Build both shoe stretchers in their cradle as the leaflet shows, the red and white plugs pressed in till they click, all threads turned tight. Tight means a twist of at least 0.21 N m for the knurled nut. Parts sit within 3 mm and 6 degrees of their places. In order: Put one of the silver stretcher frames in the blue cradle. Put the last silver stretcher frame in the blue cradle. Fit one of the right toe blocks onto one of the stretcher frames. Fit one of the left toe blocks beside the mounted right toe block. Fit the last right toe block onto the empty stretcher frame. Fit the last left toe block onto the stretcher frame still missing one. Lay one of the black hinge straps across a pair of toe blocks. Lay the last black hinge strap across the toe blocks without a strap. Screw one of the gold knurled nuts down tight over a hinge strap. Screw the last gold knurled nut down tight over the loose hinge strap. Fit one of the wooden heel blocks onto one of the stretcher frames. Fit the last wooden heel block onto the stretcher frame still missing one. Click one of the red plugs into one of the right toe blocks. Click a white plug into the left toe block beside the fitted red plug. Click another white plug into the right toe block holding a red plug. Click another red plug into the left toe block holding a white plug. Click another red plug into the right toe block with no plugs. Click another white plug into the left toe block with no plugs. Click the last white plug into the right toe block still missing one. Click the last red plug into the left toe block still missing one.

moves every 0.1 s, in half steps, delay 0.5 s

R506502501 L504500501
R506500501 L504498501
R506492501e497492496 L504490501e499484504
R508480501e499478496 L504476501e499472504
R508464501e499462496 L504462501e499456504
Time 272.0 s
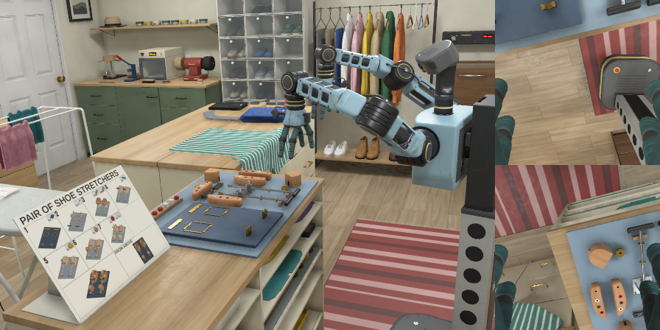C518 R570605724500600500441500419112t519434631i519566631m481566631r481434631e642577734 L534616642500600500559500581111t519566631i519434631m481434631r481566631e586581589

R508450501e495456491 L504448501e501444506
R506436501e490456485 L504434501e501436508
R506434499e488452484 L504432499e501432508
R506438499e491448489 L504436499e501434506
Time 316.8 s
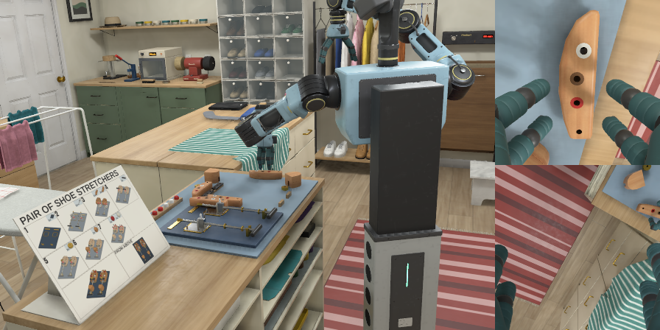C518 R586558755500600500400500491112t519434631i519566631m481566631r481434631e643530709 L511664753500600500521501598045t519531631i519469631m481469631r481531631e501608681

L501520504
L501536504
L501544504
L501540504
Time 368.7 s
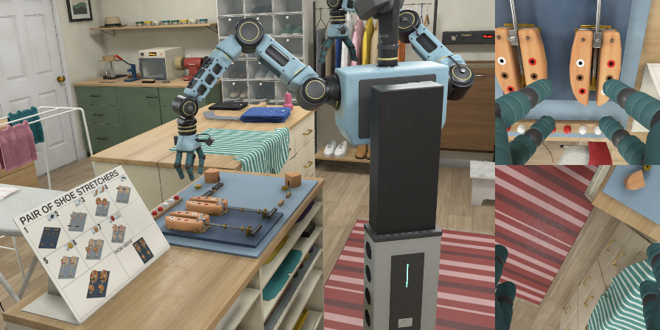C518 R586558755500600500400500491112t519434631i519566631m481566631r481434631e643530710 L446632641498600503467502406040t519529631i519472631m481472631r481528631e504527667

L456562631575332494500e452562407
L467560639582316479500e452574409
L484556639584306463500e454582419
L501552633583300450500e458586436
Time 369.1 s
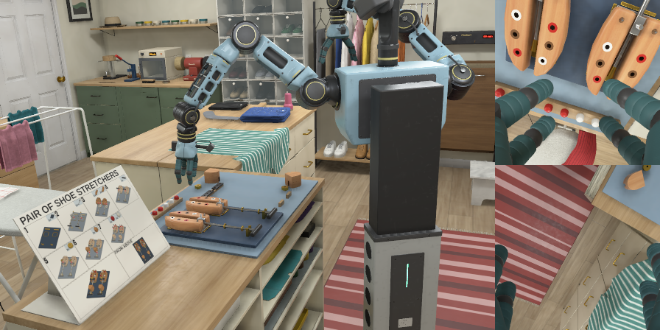C518 R586558755500600500400500491112t519434631i519566631m481566631r481434631e644530710 L439640653483597519512521403040t519529631i519472631m481472631r481528631e500528659

L512542625578300442500e462590453
L514530611571300439500e466590469
L519520597563306438500e470584486
L529512583553312438500e474576501
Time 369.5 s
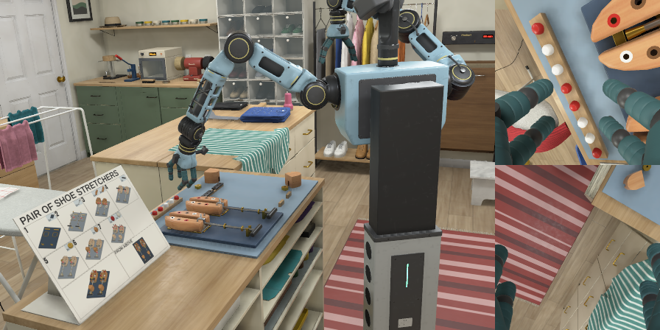C518 R586558755500600500400500491112t519434631i519566631m481566631r481434631e644530710 L432648670466589532575546453040t519529631i519472631m481472631r481528631e494536645

L541504572544320441500e479568505
L548494565536328444500e483564510
L555486560527340447500e486556514
L561478557519354450500e488552517
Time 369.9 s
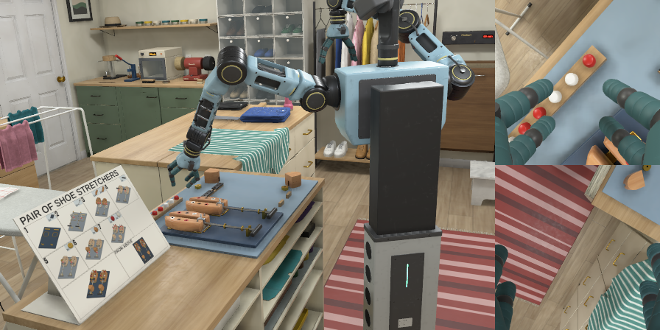C518 R586558755500600500400500491112t519434631i519566631m481566631r481434631e644530710 L430654690459588526570511571040t519529631i519472631m481472631r481528631e489550638

L564472551510370453500e489548519
L564470547506386458500
L561470540501404464500
L554472533498422469500
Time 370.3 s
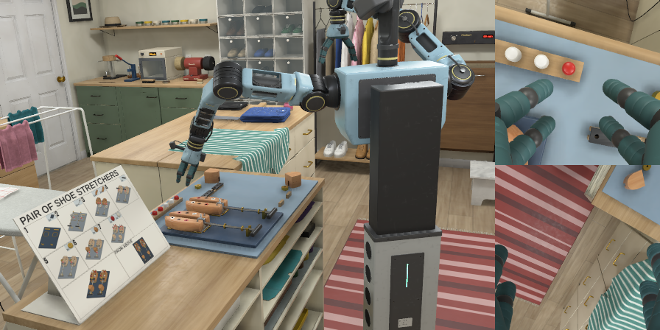C518 R586558755500600500400500491112t519434631i519566631m481566631r481434631e644530710 L436654700470595512482482597040t519529631i519472631m481472631r481528631e486560640

L545474526495440475500
L532482518496460483500
L520490513497476490500
hold
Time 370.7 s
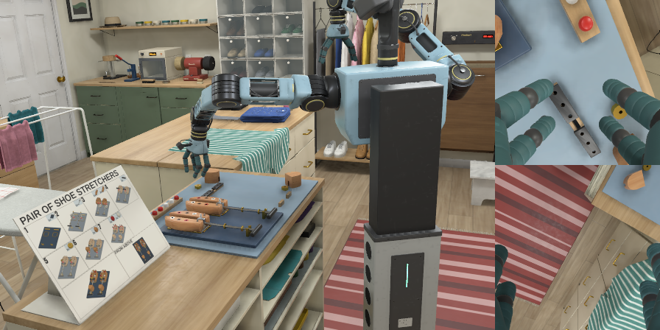C518 R586558755500600500400500491112t519434631i519566631m481566631r481434631e644530710 L446649706488599504424489564040t519529631i519472631m481472631r481528631e484566643

hold
hold
hold
hold
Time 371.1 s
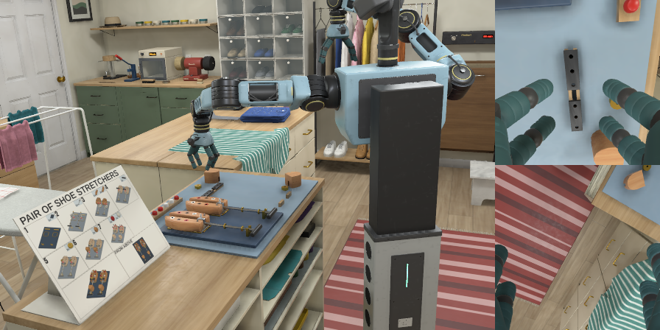C518 R586558755500600500400500491112t519434631i519566631m481566631r481434631e644530710 L451646709498600501409498542040t519529631i519472631m481472631r481528631e484568645

hold
hold
L504504503
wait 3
L504512503t500498499r500499500
L504562503t500495499i500504500m500504500r500496500
L504612501498500500500t500495500
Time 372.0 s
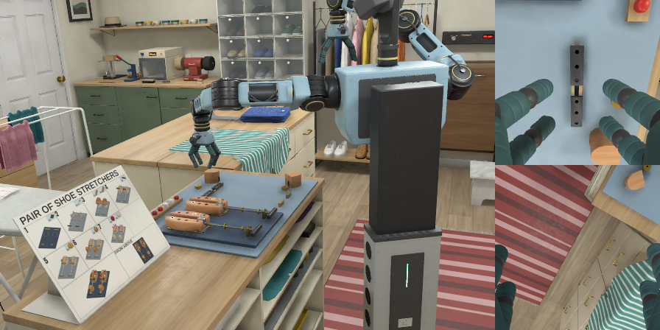C518 R586558755500600500400500491112t519434631i519566631m481566631r481434631e644530710 L452646710500600500408500539040t519529631i519472631m481472631r481528631e484568645

L504616501i500504500m500504500r500496500
L502588500t500498500i500503500m500504500r500496500
L502548500t500493498i500511497m500511497r500488497
Lt500499500i500501500m500501500r500500501
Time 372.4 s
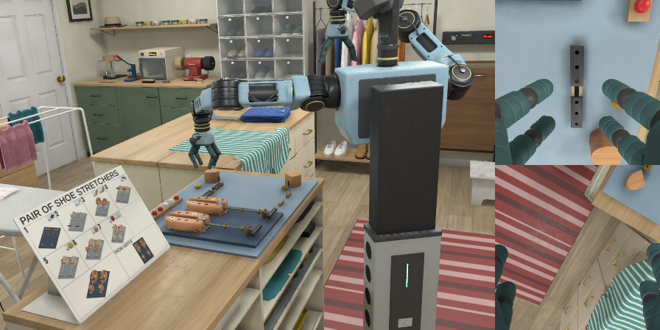C518 R586558755500600500400500491112t519434631i519566631m481566631r481434631e644530710 L452650710500600500408500539035t519525631i519474631m481473631r481526631e484569646

L506508501t500502501i500498501m500498501r500503501
hold
hold
hold
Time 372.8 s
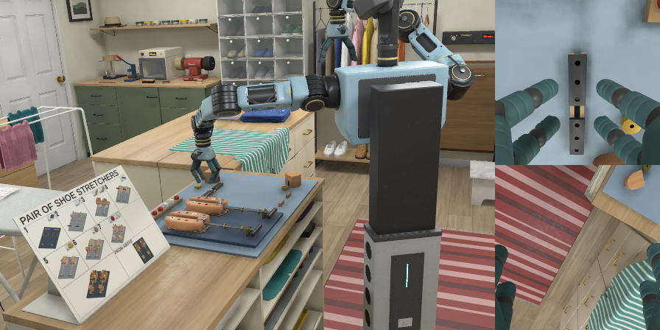C518 R586558755500600500400500491112t519434631i519566631m481566631r481434631e644530710 L451663709500600499408500539023t519520630i519481629m481481630r481518630e484574650

L503518506
L503532506
L505546505
L504550503
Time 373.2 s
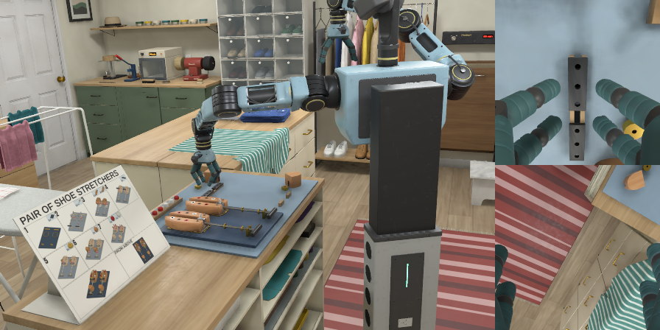C518 R586558755500600500400500491112t519434631i519566631m481566631r481434631e644530710 L452664709500600500408500539029t519523631i519477631m481478631r481523631e484575650

L506544503
L504536503500500500500
L506528503
L504522503
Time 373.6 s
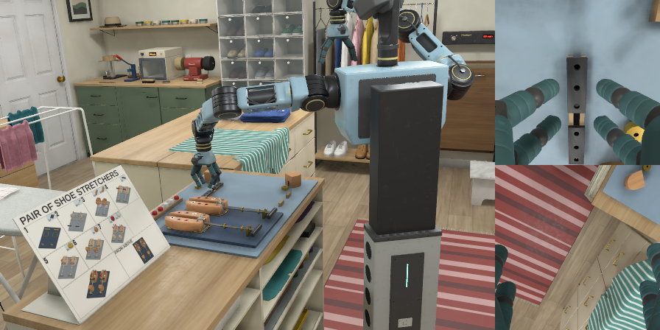C518 R586558755500600500400500491112t519434631i519566631m481566631r481434631e644530710 L452668710500600500408500539030t519523631i519477631m481477631r481523631e484576652

L506518503
L504512503
L504508503
hold
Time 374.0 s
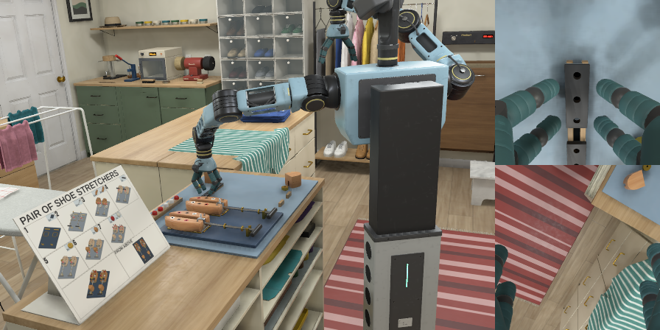C518 R586558755500600500400500491112t519434631i519566631m481566631r481434631e644530710 L451674710500600500408500539030t519523631i519477631m481477631r481523631e484579654

hold
Lt500494500i500506500m500505500r500495500
Li500510500
Lt500494500i500505500m500505500r500495500
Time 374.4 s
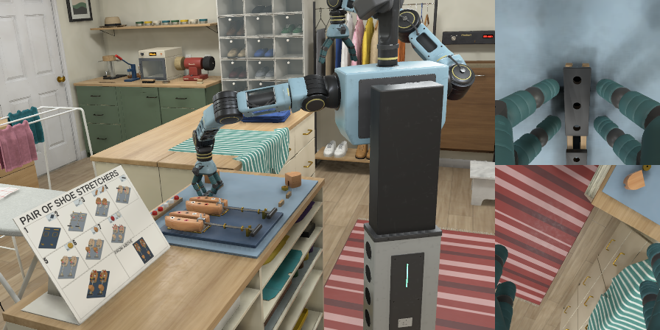C518 R586558755500600500400500491112t519434631i519566631m481566631r481434631e644530710 L452675710500600500408500539030t519523631i519477631m481477631r481523631e484580654

Lt500494500i500505500m500505500r500495500
Lt500499500i500499500m500505500r500495500
Lt500497499i500505499m500503499r500497499
Lt500494497i500511496m500508497r500492497
Lt500490496i500516494m500513495r500488495
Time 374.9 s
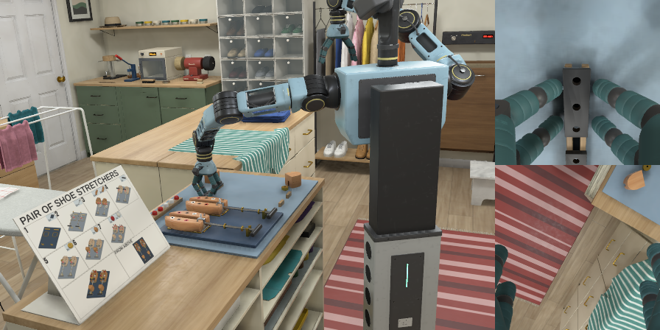C518 R586558755500600500400500491112t519434631i519566631m481566631r481434631e644530710 L452675710500600500408500539020t519518632i519482631m481481631r481519631e484581654

Lm500513495r500487495
Lm500513495
hold
hold
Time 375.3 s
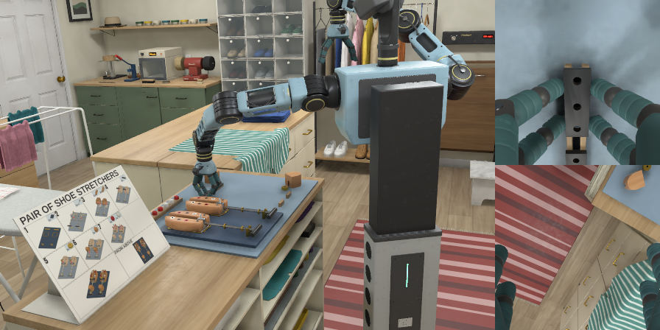C518 R586558755500600500400500491112t519434631i519566631m481566631r481434631e644530710 L452675710500600500408500539018t519517632i519483632m481483631r481517631e484581654

Lt500495499i500508498m500507498r500494498
Lt500499500i500499500m500499500r500499500
Lt500502500i500498500m500498500r500502500
Lt500504500i500496500m500496500r500504500
Lt500506500i500495500m500495500r500506500
hold
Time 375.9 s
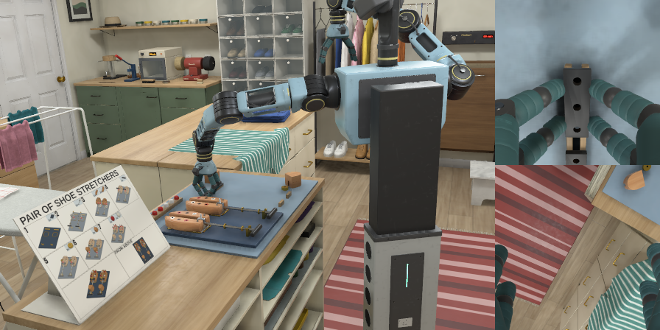C518 R586558755500600500400500491112t519434631i519566631m481566631r481434631e644530710 L452675710500600500408500539017t519516631i519483631m481483631r481517631e484581654

Lm500498500r500503500
Lr500501500
Li500500499
L504500503
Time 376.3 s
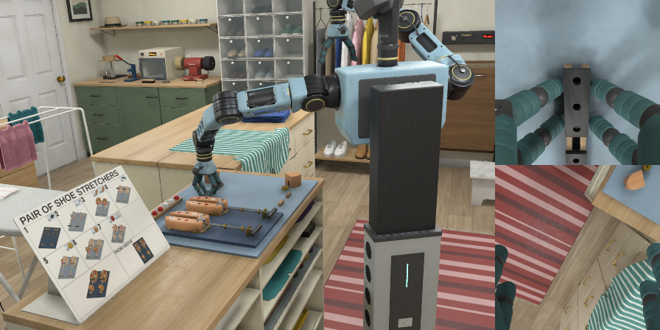C518 R586558755500600500400500491112t519434631i519566631m481566631r481434631e644530710 L451675710500600500408500539027t519522632i519478632m481478631r481521631e484581654

L504494503
L504482503
L504464501
L504446501
L506436503
L504436503500500500500
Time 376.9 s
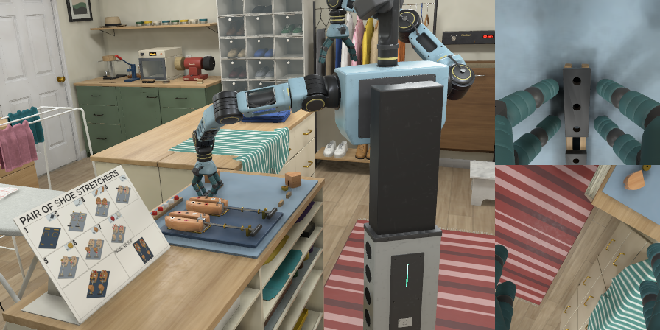C518 R586558755500600500400500491112t519434631i519566631m481566631r481434631e644530710 L451675710500600500408500539030t519523632i519477631m481477631r481523631e484580654

L504454503
L504484503
L504504503
hold
